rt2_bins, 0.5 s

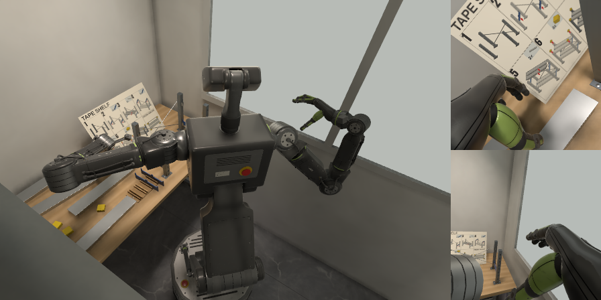R 118 -318 1246, 40 65 -65, 81 7 58, 96, tips 15 -12 123, 21 106 124, 4 106 125, -13 107 122, -28 104 102. L 323 483 896, 0 -1 -100, -91 -41 0, 70, tips 15 -5 124, 24 -89 125, 6 -89 125, -10 -40 66, -22 -39 59. Base. Camera -661 221 1863, 69 -22 -69, -23 -97 8

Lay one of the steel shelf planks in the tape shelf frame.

0 128 128 128 128 128 128 0 128 128 128 128 128 128 128 128 128 128 128 128 128 128 128 75 154 88 129 129 192 71 128 128 128 128 128 128 128 128 128 128 128 128 128 128 128 128 128 128
